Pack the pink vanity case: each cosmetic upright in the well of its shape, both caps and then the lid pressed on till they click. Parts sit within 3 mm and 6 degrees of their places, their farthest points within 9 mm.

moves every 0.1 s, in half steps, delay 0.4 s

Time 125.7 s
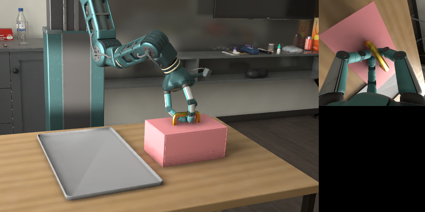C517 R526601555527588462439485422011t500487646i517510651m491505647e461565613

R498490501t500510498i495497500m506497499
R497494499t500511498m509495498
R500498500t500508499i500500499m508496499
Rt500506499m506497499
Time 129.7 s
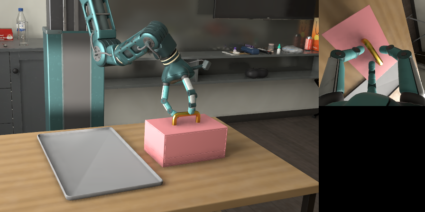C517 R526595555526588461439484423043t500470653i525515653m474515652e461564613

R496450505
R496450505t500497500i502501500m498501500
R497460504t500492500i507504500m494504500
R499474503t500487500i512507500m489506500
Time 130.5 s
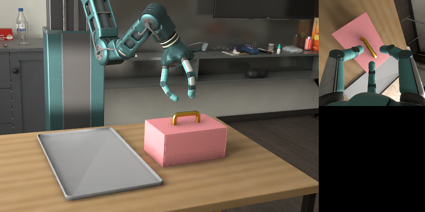C517 R524582557527588461439484423049t500467653i528516653m472516652e463563610

hold
hold
hold
hold
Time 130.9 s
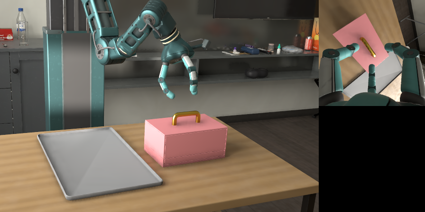C517 R524580557526588461439484423070t500457653i538522653m463521652e464562609

hold
hold
hold
hold
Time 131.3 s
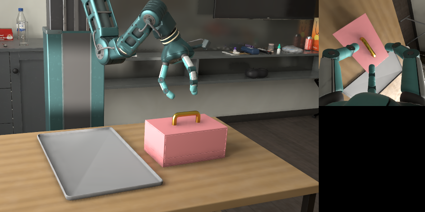C517 R524580557526588461439484423070t500457653i538522653m463522652e464562609

hold
hold
hold
hold
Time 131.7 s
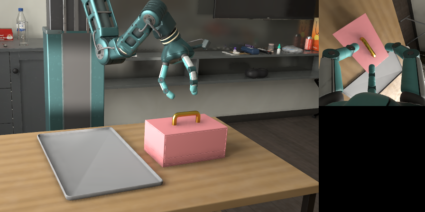C517 R524580557526588461439484423070t500457653i538522653m463522652e464562609

done
